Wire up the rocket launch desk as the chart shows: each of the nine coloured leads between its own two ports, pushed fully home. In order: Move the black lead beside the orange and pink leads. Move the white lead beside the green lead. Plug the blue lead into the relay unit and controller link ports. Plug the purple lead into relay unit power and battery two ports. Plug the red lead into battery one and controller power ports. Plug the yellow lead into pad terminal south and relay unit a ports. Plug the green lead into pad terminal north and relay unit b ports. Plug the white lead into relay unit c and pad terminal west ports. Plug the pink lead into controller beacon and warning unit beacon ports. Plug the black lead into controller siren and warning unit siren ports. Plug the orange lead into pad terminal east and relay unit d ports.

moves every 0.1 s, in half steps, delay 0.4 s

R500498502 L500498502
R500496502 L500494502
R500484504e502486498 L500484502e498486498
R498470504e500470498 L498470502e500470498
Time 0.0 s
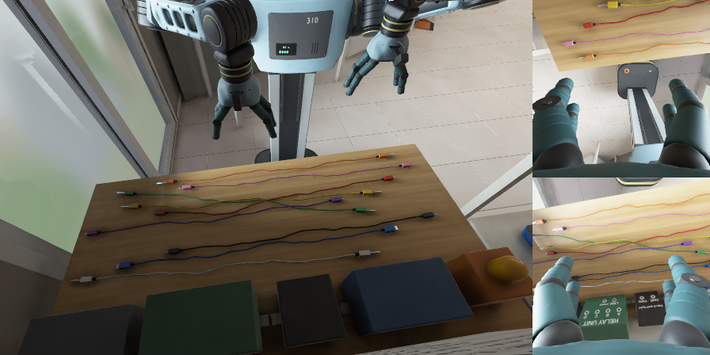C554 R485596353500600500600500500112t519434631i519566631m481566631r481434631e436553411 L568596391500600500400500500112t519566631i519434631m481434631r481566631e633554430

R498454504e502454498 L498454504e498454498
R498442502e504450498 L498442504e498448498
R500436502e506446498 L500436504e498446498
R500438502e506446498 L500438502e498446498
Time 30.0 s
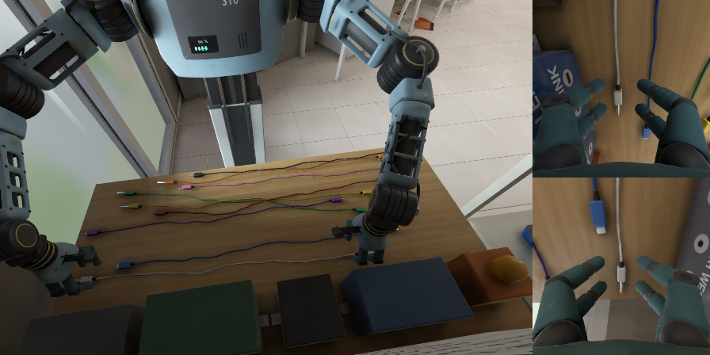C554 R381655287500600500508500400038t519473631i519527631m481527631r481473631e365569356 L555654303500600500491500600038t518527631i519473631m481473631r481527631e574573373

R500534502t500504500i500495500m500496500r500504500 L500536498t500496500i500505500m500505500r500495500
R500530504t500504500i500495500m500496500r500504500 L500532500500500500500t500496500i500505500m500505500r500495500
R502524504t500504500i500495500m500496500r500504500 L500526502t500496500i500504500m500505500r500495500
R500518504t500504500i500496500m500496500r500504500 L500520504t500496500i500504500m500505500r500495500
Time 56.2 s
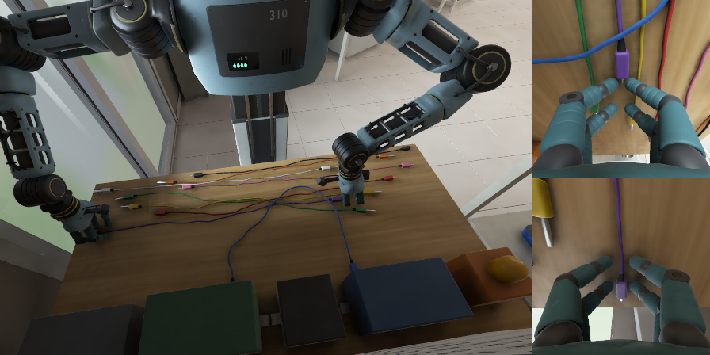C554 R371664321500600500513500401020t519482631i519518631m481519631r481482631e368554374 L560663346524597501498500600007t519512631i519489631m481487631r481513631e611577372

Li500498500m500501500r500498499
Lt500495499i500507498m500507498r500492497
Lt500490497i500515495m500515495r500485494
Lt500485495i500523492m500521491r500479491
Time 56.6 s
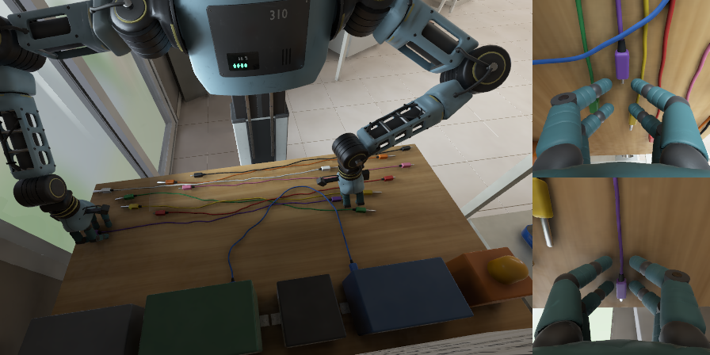C554 R371664321500600500513500401020t519482631i519518631m481518631r481482631e368554374 L560663346524597501498500600023t519520631i519481631m481482631r481518631e611577372

Lt500502501i500497502m500495502r500506502
L502500500
Lt500510504i500485506
L498500502t500504501i500493502
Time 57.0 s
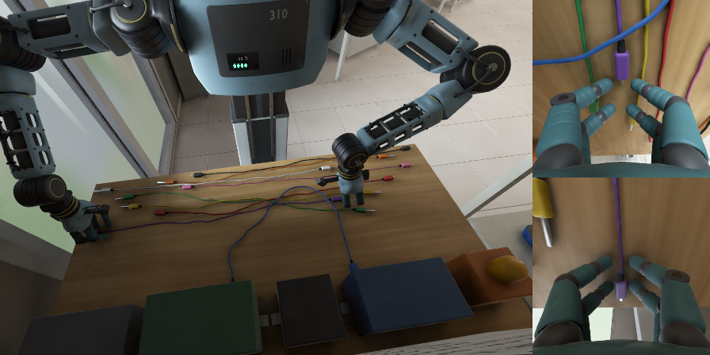C554 R371664321500600500513500401020t519482631i519518631m481518631r481482631e368554374 L560663346524597501498500600016t519516630i519485629m481487629r481512629e611578372

L482500503t500503501i500496501
L462502501i500497501
L448502500i500497501m500499500
L446502500500500502500
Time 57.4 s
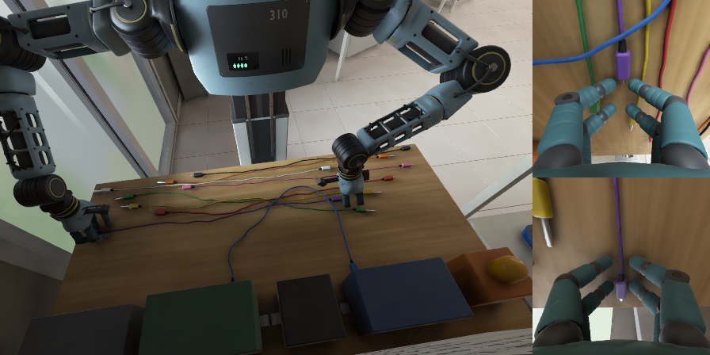C554 R371664321500600500513500401020t519482631i519518631m481518631r481482631e368554374 L560663345524597500498500600015t519516630i519485630m481485631r481515630e611577372

L450504500499500510500e480514476
L456504501500500520500
L462506501500500528500t500500501
L470506502500500530500
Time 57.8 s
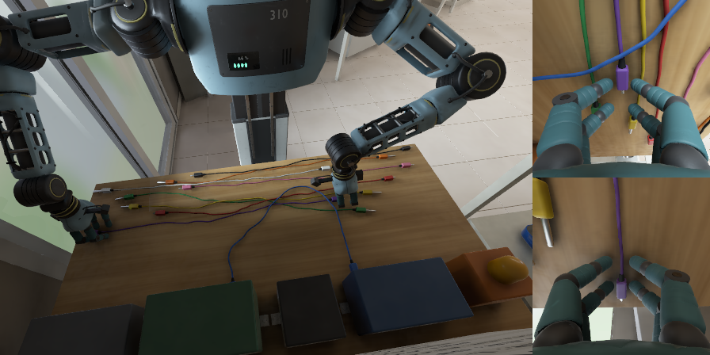C554 R371664321500600500513500401020t519482631i519518631m481518631r481482631e368554374 L555663345524597500498500600020t518519631i519482631m481483631r481517631e608580368

L482506503498500528500t500499500
L494506504498500522500i500499500
L500504502499498514500
Lt501500500
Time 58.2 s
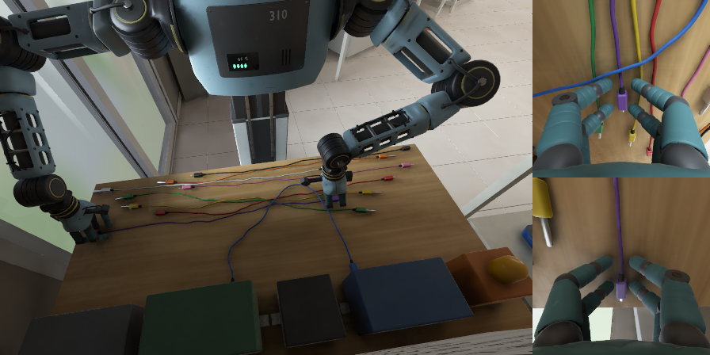C554 R371664321500600500513500401020t519482631i519518631m481518631r481482631e368554374 L547663345517599500498500600021t518519631i519481631m481482631r481518631e606582366

Li500501500
hold
hold
R502500502500500502500t500502500i500498500m500497500r500502500 L502500502500496500500t500497500i500503500m500503500r500498500
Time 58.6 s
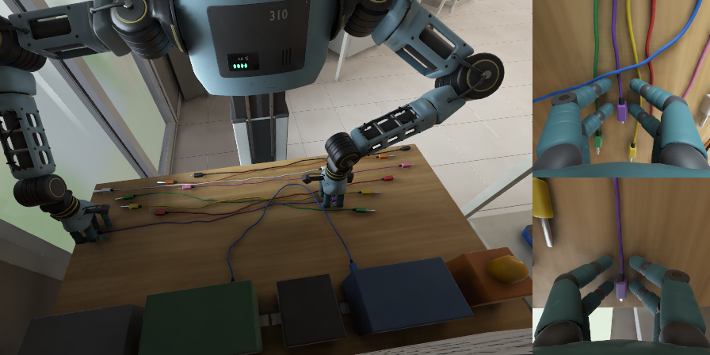C554 R371664321500600500513500401020t519482631i519518631m481518631r481482631e368554374 L543664345501600500498500600021t518518631i519480631m481482631r481518631e609580370

Rt500505500i500495500m500494500r500505500 L504500502500492498500t500495500i500505500m500505500r500495500
Lt500495500i500505500m500505500
R502498502t500505500i500495500m500494500r500505500 L502502502t500494500i500505500m500505500r500495500
Rt500505500i500495500m500494500r500505500 Lt500495500i500505500m500503500r500500501
Rt500505500i500495500m500499500r500500499 Lt500494500i500505500m500501500r500501500
